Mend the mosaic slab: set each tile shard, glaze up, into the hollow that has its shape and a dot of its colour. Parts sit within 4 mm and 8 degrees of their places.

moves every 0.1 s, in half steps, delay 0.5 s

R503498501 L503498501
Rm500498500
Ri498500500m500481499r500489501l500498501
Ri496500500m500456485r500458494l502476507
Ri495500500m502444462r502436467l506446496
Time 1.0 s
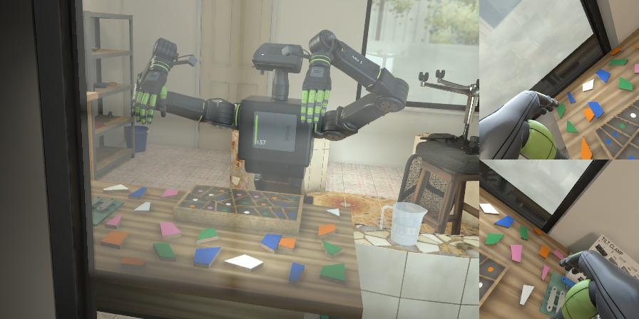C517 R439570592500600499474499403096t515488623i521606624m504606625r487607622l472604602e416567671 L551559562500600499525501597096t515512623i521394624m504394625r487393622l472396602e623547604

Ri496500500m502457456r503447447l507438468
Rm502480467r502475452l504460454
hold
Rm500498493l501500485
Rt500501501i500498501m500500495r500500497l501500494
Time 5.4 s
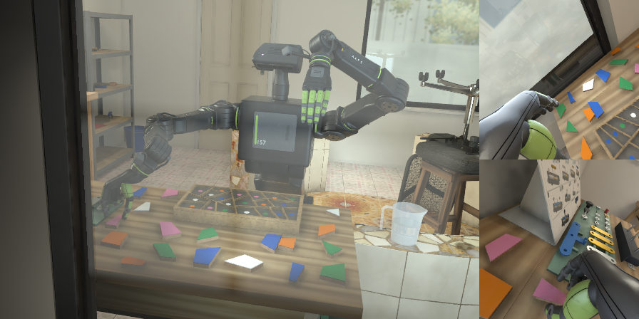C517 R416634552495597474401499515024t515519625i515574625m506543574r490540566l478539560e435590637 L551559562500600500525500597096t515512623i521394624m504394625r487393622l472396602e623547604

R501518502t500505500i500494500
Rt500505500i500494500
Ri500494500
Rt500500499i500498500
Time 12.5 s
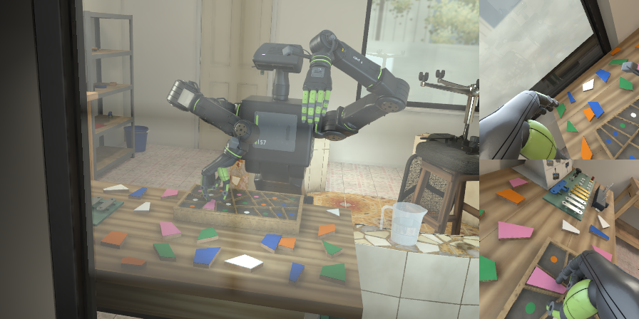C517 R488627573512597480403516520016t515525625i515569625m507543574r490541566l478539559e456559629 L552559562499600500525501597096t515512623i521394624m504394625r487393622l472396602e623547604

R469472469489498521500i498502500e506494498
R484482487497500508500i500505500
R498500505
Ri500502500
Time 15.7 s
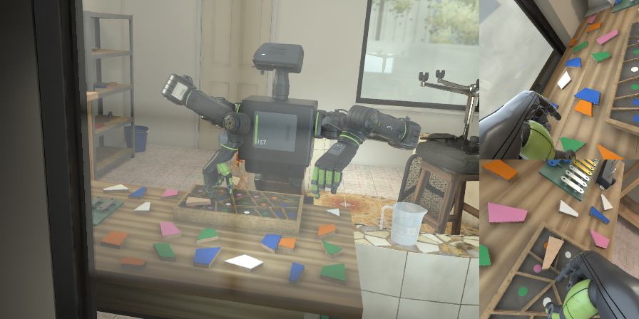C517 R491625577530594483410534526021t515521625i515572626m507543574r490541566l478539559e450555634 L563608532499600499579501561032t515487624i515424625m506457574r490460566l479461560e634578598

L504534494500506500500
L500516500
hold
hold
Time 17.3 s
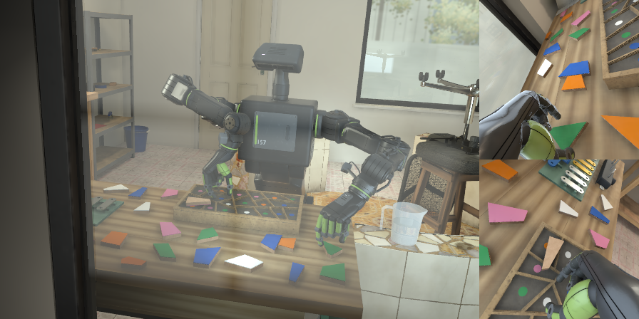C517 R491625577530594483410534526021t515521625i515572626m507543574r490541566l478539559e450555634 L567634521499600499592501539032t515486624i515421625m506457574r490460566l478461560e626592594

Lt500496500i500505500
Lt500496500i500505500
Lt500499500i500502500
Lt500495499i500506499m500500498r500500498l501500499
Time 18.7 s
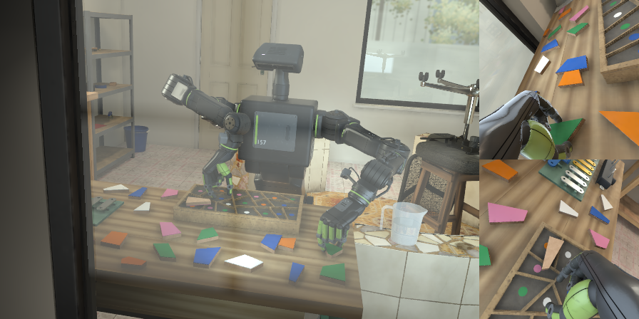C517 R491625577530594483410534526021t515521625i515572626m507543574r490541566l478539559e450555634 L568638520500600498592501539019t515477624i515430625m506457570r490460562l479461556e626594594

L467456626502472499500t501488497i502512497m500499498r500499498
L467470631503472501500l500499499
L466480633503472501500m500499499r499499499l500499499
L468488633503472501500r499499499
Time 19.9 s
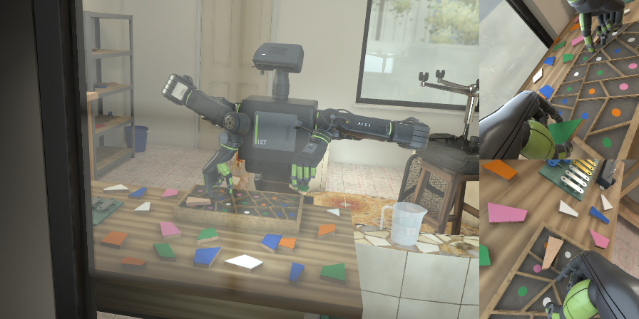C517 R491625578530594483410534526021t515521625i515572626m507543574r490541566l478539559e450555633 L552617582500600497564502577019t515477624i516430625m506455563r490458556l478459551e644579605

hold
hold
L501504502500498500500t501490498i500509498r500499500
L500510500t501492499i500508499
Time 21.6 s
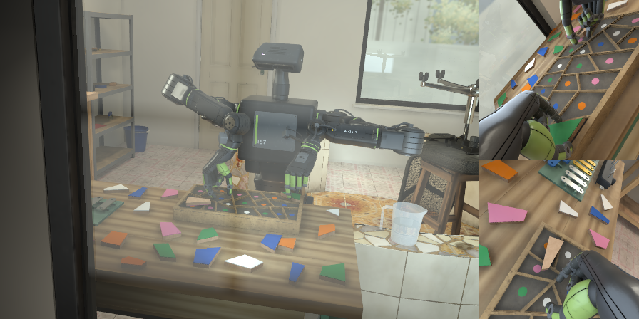C517 R491625577530594483410534526021t515521625i515572626m507543574r490541566l478539559e450555633 L550629593499600499556501583020t515477624i515429626m506456566r490458559l478460554e640583601

L537476424500554500500i500492500m500500506l500501503
L540486416501558502500m500500505l500500502
L542496415498560501500r500500502l500500502
L540502416498560501500r500500502l501500502
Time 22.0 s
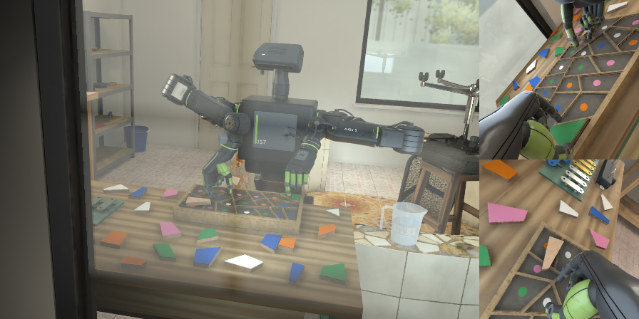C517 R491625577530594483410534526021t515521625i515572626m507543574r490541566l478539559e450555633 L550626592500600498557502582024t515480624i516426626m506456566r490458558l478460553e640582602

L537514419498560501500m500500501r500500502
L537526419498560501500r500500502l501500502
L535538429497554499500r500500502
L525546448497540499500l500500501
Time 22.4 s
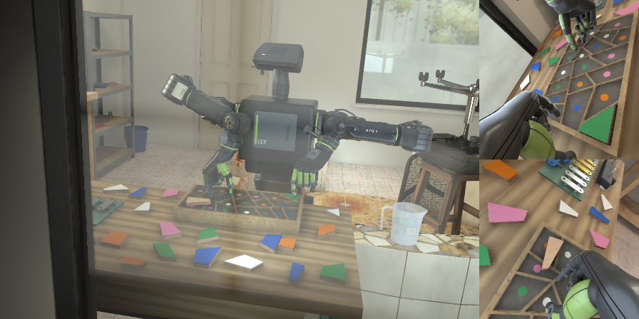C517 R491625578530594483410534526021t515521625i515572626m507543574r490541566l478539559e450555633 L557621577500600499582500557041t515491624i515415626m506456572r490459562l478460556e650583610

L516546468498526501500l500501501e476516482
L508536486498512501500
L503520497497504499500
hold
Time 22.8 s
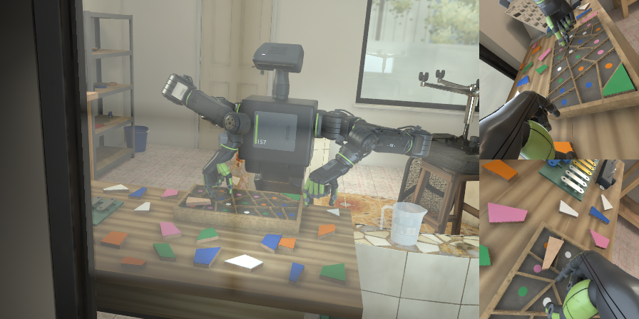C517 R491625577530594483410534526021t515521625i515572626m507543574r490541566l478539559e450555633 L566624559499600499599501517041t515492624i515415626m506456574r490459564l479460558e648587608

L499500503
hold
hold
L498510501502500499500t500495500i500504500
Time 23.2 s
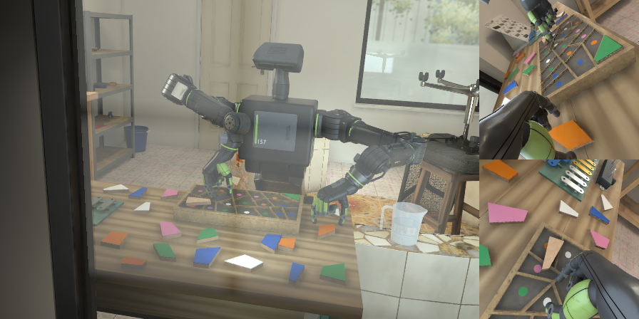C517 R491625577530594483410534526021t515521625i515572626m507543574r490541566l478539559e450554633 L571634550498600499600501496041t515492624i515415626m506456574r490460566l478461560e643590604

L496522501
L497518503i500504500
Lt500496500i500504500
Li500505500
Lt500497500i500505500
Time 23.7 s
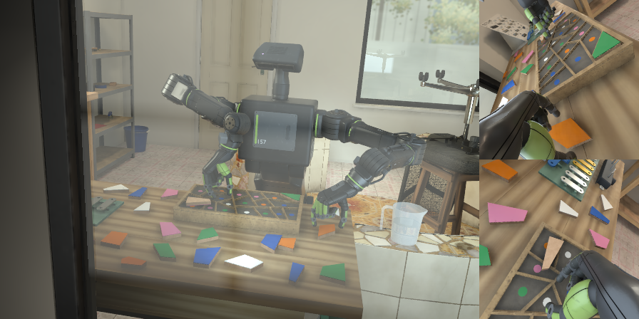C517 R491625577530594483410534526021t515521625i515572626m507543574r490541566l478539559e450555633 L571635550499600498600501495041t515492624i515415626m506456574r490460566l478461560e643591604

Lt500496500i500505500
Lt500496500i500506500
Lt500501500i500501500
Lt500496499i500505499
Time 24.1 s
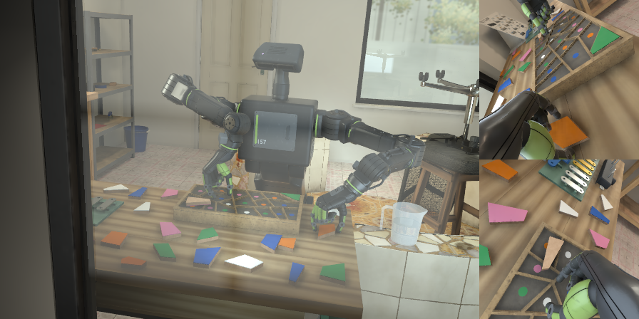C517 R491625577530594483410534526021t515521625i515572626m507543574r490541566l478539559e450555633 L570639550499600499600501495034t515487624i515419626m506456574r490460566l478461560e642592603

Lt501491499i501509498m500500497r500500497l501500498
L499494503t501488498i501512497
L496478506500498500500i501511498m500500497l501499497
L491458510500492500500t500487498i501511498m500500497r500500497l501499497
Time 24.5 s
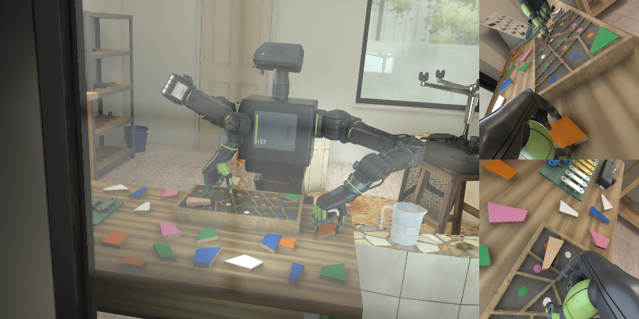C517 R491625577530594483410534526021t515521625i515572626m507543574r490541566l478539559e450555633 L570639550499600499600501495028t515484625i515425626m506456574r490460566l478461560e642592603

L477436528500472500500m500500497
L461422549500454500500m500500497r500500497l500500498
L452430564499442498500m500500497r500500497l500500498e522458519
L447446568502436499500e513458512
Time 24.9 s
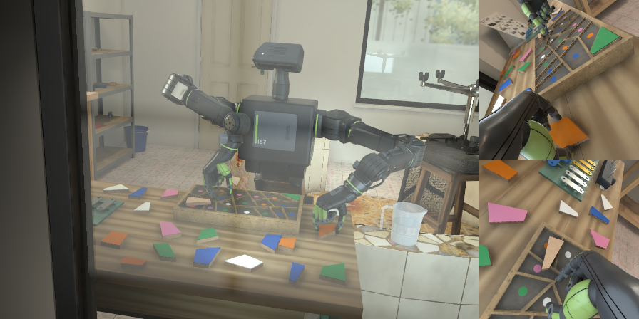C517 R491625577530594483410534526021t515521625i515572626m507543574r490541566l478539559e450555633 L570638550499600499600501495027t515484624i515426625m506456572r490460563l479461558e642592603

L445460568503434501500m500500497r500499497l500499498
L446470566501434502500
L445478568501432502500m500500497l500499498
L444484571502430499500e443478458
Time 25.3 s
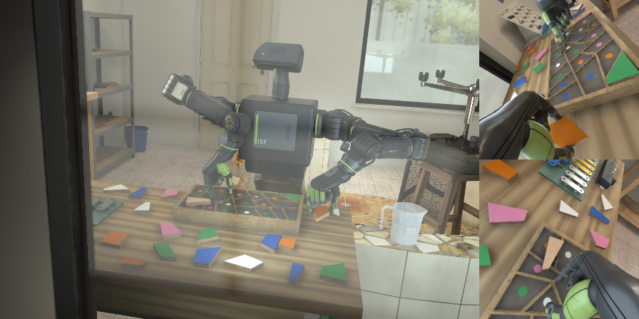C517 R491625577530594483410534526021t515521625i515572626m507543574r490541566l478539559e450554633 L566627556499600499599501514027t515483624i515426625m506456568r490460561l479460555e646588606

L442492572502430499500m500499498r499499499e413474446
L440502573500428500500e385466442
L442512572500428500500e365468445
L451528562500438500500e369486456
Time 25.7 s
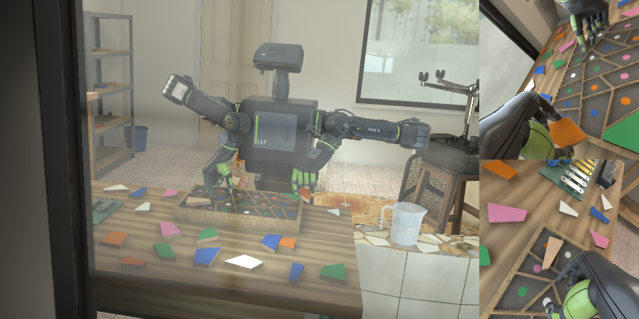C517 R491625577530594483410534526021t515521625i515572626m507543574r490541566l478539559e450555633 L553617571500600499578501562027t515483624i515426625m506456565r490459557l478459553e646580607

L464538546500454500500e395502472
L480538527501474502500e437514486
L494528513501488502500e472516494
Le493508498
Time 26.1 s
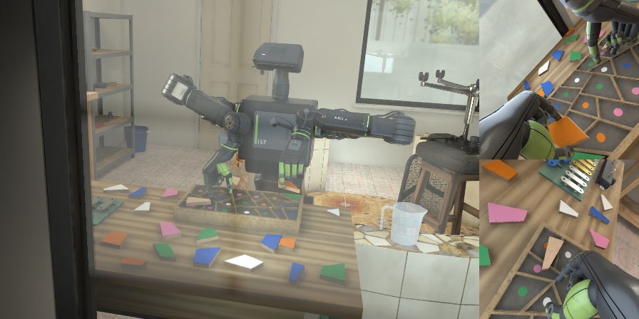C517 R491625577530594483410534526021t515521625i515572626m507543574r490541566l478539559e451555633 L541617586500600499537501593027t515483624i515426625m506455563r490458557l478459552e629573596

L501502502
hold
hold
L501498502
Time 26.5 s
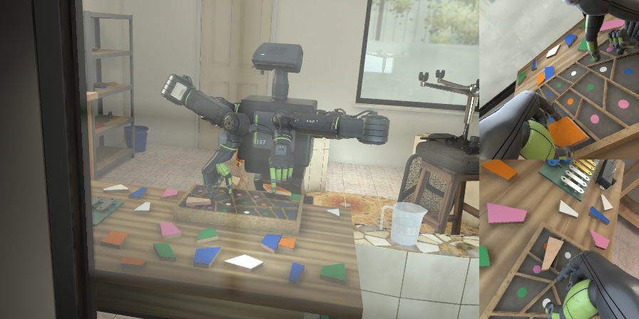C517 R491625578531594483410534526021t515521625i515572626m507543574r490541566l478539559e450555633 L534625594499600499509501600027t515483624i515426625m506455563r490458556l478459552e607573590

hold
L503500501
L503500501
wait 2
L499504503499502498500t501490499i501510499r500499499l500499499
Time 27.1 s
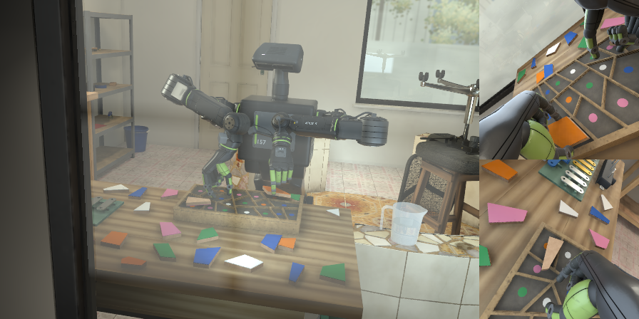C517 R491625577530594483410534526021t515521625i515572626m507543574r490541566l478539559e450555633 L534626595499600499508501600027t515483624i515426625m506455563r490458556l478459552e606574589

L499510503497506497500t501492499i501508499
L499510503t500494499i500506499m500500501r500499500l501500500
L501508502t500495499i500505499m500500502r500500502l501501501
Lt500496500m500501503r500501503l501501502
Li501504500m500501504r500501503l500501503
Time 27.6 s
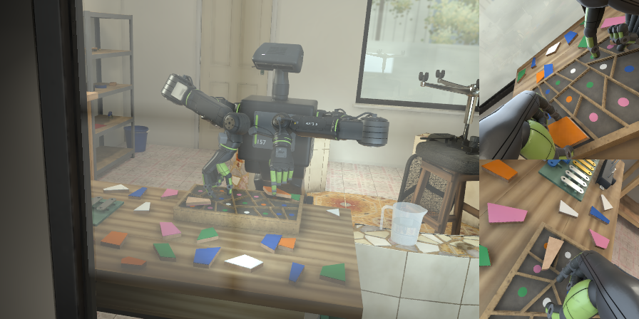C517 R491625577530594483410534526021t515521625i515572626m507543574r490541566l478539559e450555633 L534626594499600499508501600027t515483624i515426625m506455563r490458556l478459552e606574589

Lt500496500i501503500r500501503
Lt500497500m500500503l500501502
R501494502 Lt500498500i500503500
R500482504500496500500 L501498502501500502500t500499500i500501500m500500499r500500499l501500500
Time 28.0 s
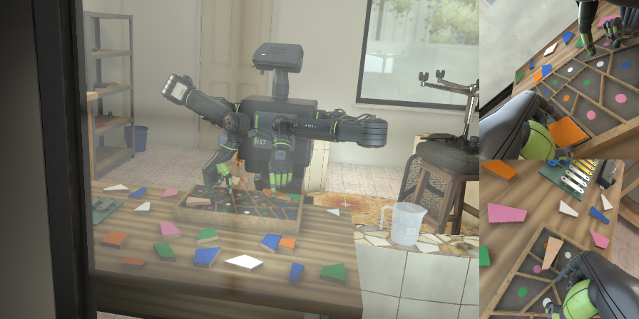C517 R491625577530594483410534526021t515521625i515572626m507543574r490541566l478539559e450555633 L534629595501600498511502599028t515484624i515426625m506455563r490457556l478459551e606575589

R497464508501488502500 L501496502t500501500i500499500l500499499
R488440520503472507500 L501482502t500503500i500497500
R483422532505454513500 L508466499500500500500t500505500i500495500
R480412542505438524500 L542456488t500511500i500487500m500500503r500500502l501501502
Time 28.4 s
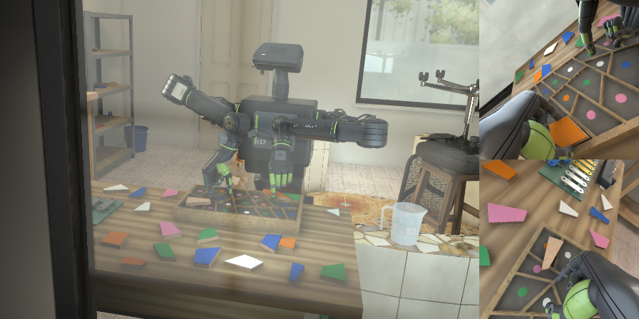C517 R491625577530594483410534526021t515521625i515572626m507543574r490541566l478539559e450555633 L534629594500600498511502599028t515484624i515425626m506456567r490459560l478460554e606575589

R478414549503428531500 L580454473t500509500i500489500m500500505r500499503l501502503
R481418550502424532500 L606456452500502500500t500506500m500500506r500500504l501501504e641492548
R480422553498422529500e467460571 L613462437l500501504e645502564
R476428554496424523500 L588470423500504500500m500500503r500500502l500500502e613512559
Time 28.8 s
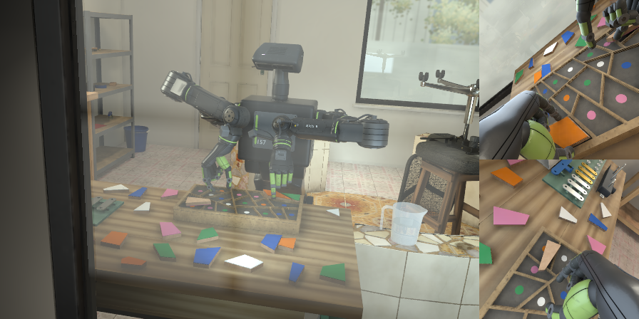C517 R490618579530595487407532517021t515521625i515572626m507543574r490541566l478539559e449551636 L534628594500600499511501599030t515485624i515424626m506456567r490459559l478459554e607575589

R473434553495428515500 L548478413r500500502l500500502e561514534
R473446547497438508500 L498488402499502498500e504510499
R476456537499448503500 L460496396499504498500i500501500r500501501e459500473
R484470525500464500500 L434504397r500501501
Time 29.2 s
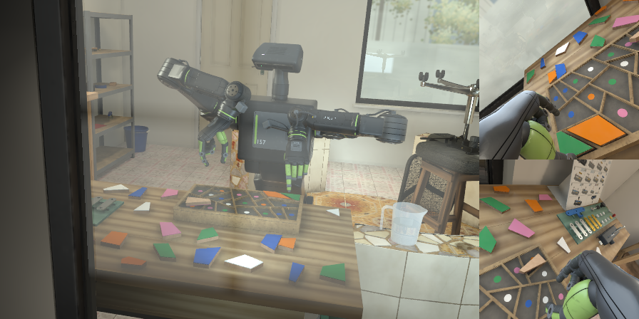C517 R484600590513599500406512469021t515521625i515572626m507543574r490541566l478539559e445542647 L549619589500600499512501599045t515494624i515412626m506456571r490458562l479461557e626572595

R491480516500478500500 L421512402497502499500
R497490510500488500500 L417520403498502501500
L423528406498504501500
L440540407e423520474
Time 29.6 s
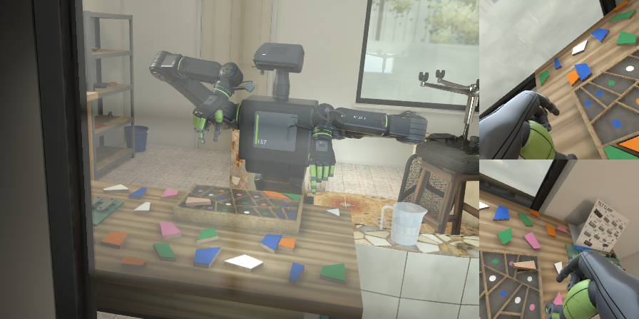C517 R479586600500600500433499425021t515521625i515572626m507543574r490541566l478539559e433539664 L561614570499600500514501599046t515495624i515411626m506456574r490458565l478461559e640574603

L461552410496502501500e437522481
L486562430496502501500
L502562456498502501500
L507552478
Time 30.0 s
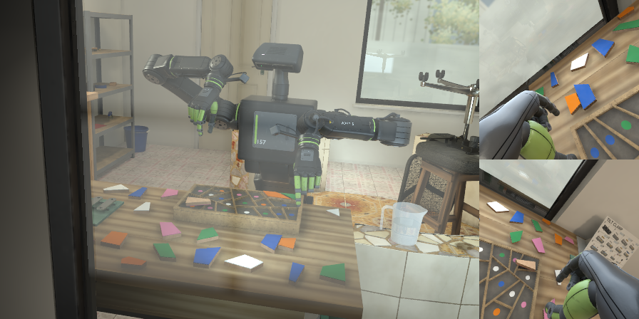C517 R476582604499600499449499414021t515521625i515572626m507543574r490541566l478539559e427542671 L546616548500600500516500599046t515495624i515412626m506456574r490459566l478461560e624575594

L505534492
L502516499
hold
L499498503
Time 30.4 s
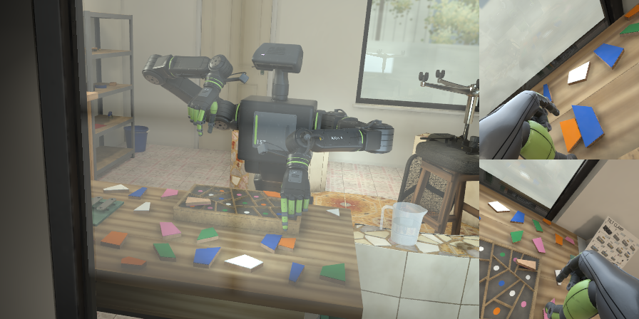C517 R476582604499600499450499414021t515521625i515572626m507543574r490541566l478539559e427542671 L538626529500600499518501598046t515495624i515412626m506456574r490459566l478461560e611580589

hold
hold
hold
R503498501
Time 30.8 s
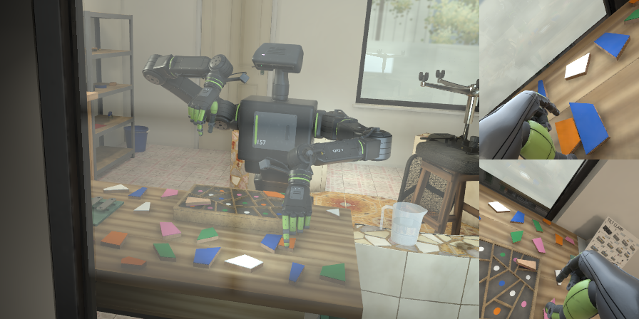C517 R476582604499600499450499414021t515521625i515572626m507543574r490541566l478539559e427542671 L539635525500600499519501598046t515495624i515412626m506456574r490459566l478461560e610585589

hold
R503498503
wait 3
L501510504t500496500i500503500
L503520503
L503518503t500496500
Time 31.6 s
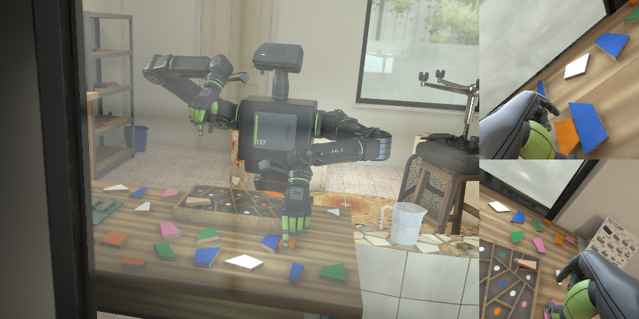C517 R477582604499600499449499414021t515521625i515572626m507543574r490541566l478539559e428542671 L539635525500600499519501598046t515495624i515412626m506456574r490459566l478461560e610585589

Lt500496500i500503500
Lt500496500i500503500
hold
Lt500496500i500503500
Li500504500
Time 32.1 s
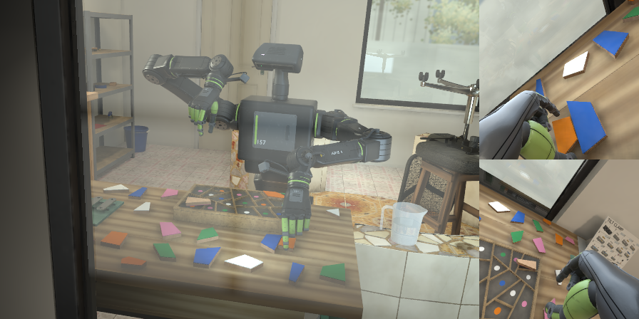C517 R477582604499600499449499414021t515521625i515572626m507543574r490541566l478539559e428542671 L539637526500600499519501598042t515492624i515414626m506456574r490459566l478461560e610586589

Lt500497500
Lt500497500i500501500
Li500503500
Lt500493499i500508499m500500498r500500498l501500498
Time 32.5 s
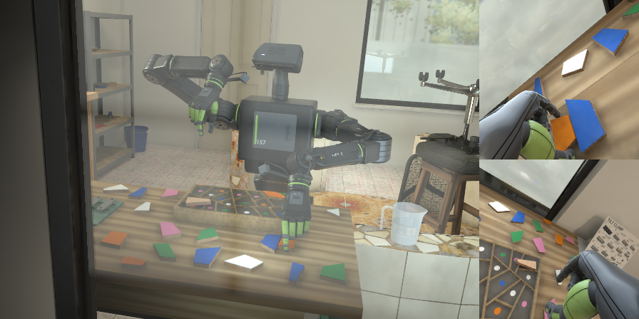C517 R477582604499600499449499414021t515521625i515572626m507543574r490541566l478539559e428542671 L539638526500600499519501598035t515487624i515418626m506456574r490459566l478461560e610587589

Lt501489498i501512498m500500497r500500497
L501494502m500500497l501500497
L500480504t500487498i501512498m500500497r500500497
L498460511498498501500m500500497r500500497l501500497
L493436533498492501500m500500497
L486420559500484500500t501488499m500500497r500500497l500500498e496454501
L478422586502476499500m500500497l500500498e486450501
R501498502 L473436607502472499500e477456500
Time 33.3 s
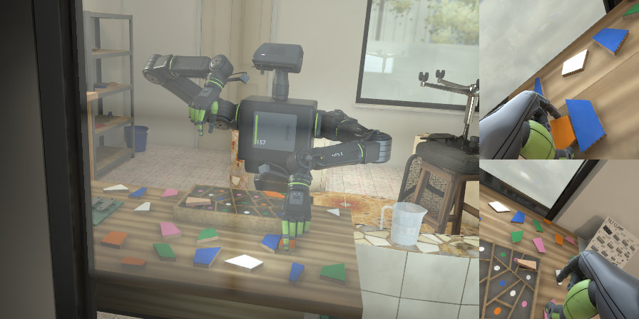C517 R477582604499600499449499414021t515521625i515572626m507543574r490541566l478539559e428542671 L539638526500600499519501598031t515485624i515421625m506456571r490460563l479461558e610587589

L471456619500468500500m500500497r500499498l500499498e468464500
L470470623500466500500
L470490623502466499500
L471506619502468499500m500499498r500499498l500499499e434468502
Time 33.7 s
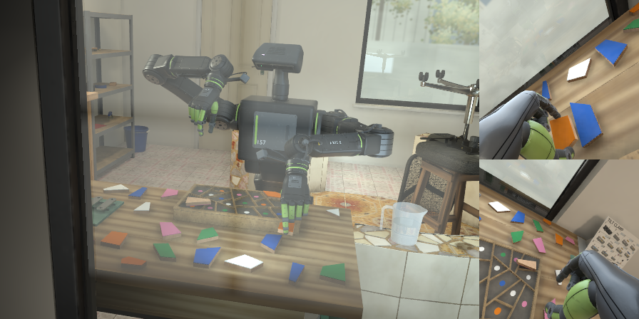C517 R477582604499600499449499414021t515521625i515572626m507543574r490541566l478539559e428542671 L537626532500600498513502599031t515485624i515422625m506456568r490460560l479461555e611581589

L477528597502474499500e438460507
L486540570501480497500e450462509
L492542540r499499499l500499499e464476507
L498530516502496499500e482494503
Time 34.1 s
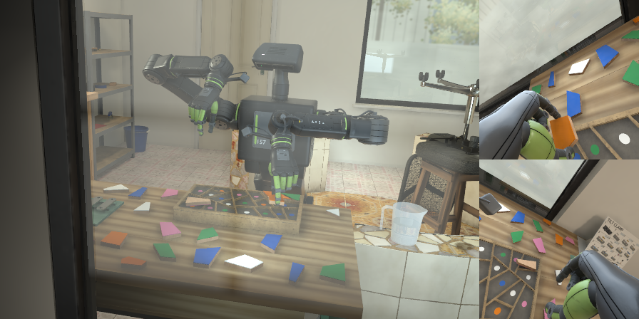C517 R477582604499600499449499414021t515521625i515572626m507543574r490541566l478539559e428542671 L531616556499600498490502599031t515485624i515422625m506456564r490459558l479460552e605573589

L502516506e496502500
hold
hold
hold
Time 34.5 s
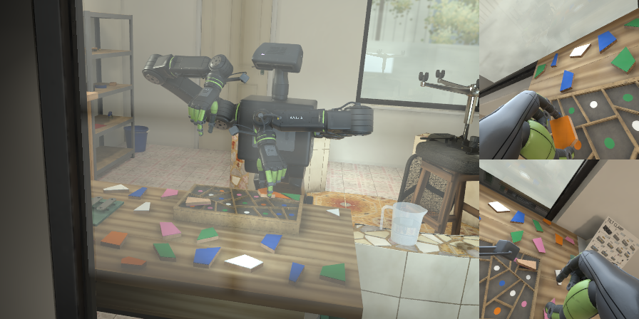C517 R477582604499600499449499414021t515521625i515572626m507543574r490541566l478539559e428542671 L525621576500600498471502596032t515485624i515422625m506455563r490458556l478459551e593566590

L501506502t500489499i501510499r500499500
L501514502501502502500t500491499i501508499
L501514502t500493500i501507500m500500501r500500501
L503508501t500494500i501506500m500500502l501501501
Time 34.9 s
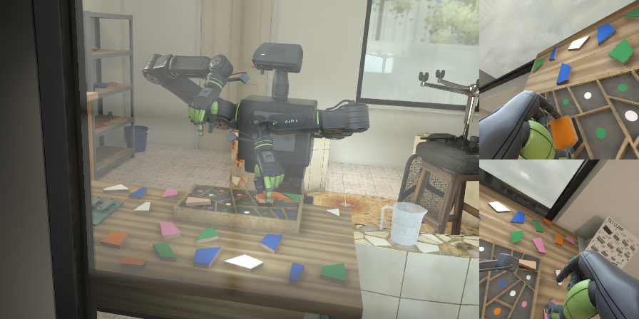C517 R477582604499600499450499414021t515521625i515572626m507543574r490541566l478539559e428542671 L525626578500600499469501595032t515485624i515422625m506455563r490458556l478458551e591565590

L503502501498500501500i500505500r500501502l501501502
Lt500495499m500501503r500501502
Lm500501503r500501503l500501502
Li500504499l500501502
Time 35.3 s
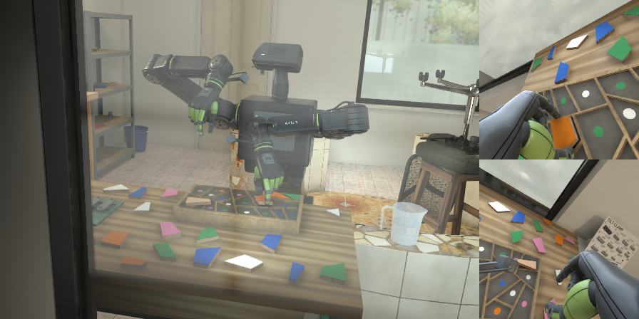C517 R477582604500600499449499414021t515521625i515572626m507543574r490541566l478539559e428542671 L525628578500600499470501595032t515485624i515421625m506455563r490457556l478458551e591566590

R502500499t500496500i500505500 Lt500497500i500503500l500500501
R500508489499496498500 Lt500499500i500501500m500500499r500500499l500499500
R497522475497490493500t500496500 L501494502t500501500i500499500l500499499
R491544454488480475500 L501482502t500503500i500497500
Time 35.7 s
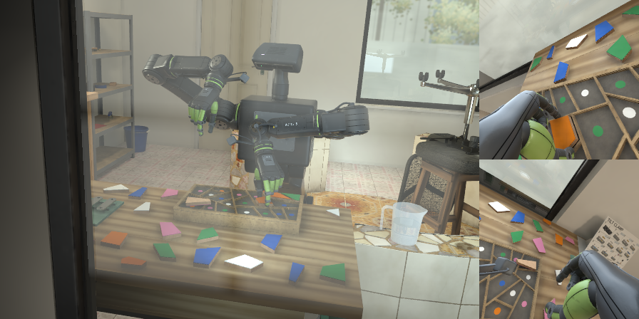C517 R477582604500600499449499414021t515521625i515572626m507543574r490541566l478539559e428542671 L525629578500600499470501595032t515486624i515421626m506456565r490458558l478459553e591567590

R484564437480474454500 L505466502499502498500t500504500i500496500
R478580431474470433500 L524448506499512498500m500500501r500500501l501501501
R477588430471470419500 L545436511502524499500m500500504r500500503l500500502
R478588431475472424500 L566432515500538500500m500500506r500500504e603466518
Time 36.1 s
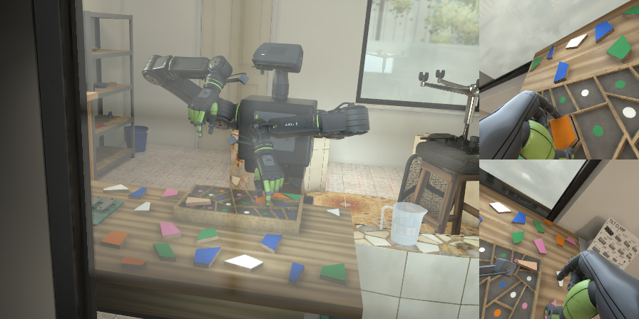C517 R476583602501600499451499413027t515518625i515576626m507543574r490541566l478539559e427543671 L525629578500600499470501595033t515486624i514420625m506456567r490459559l478459554e591567590

R482586436481476439500 L582436518500546500500m500500506r500500504l500500502e624476527
R486580443487482460500 L589444519500548500500m500500504e634490536
R491572454493488481500 L586450518502546499500r500500502l500500502
R496554474498492494500 L575462516502542499500m500500501r500500502l500500502
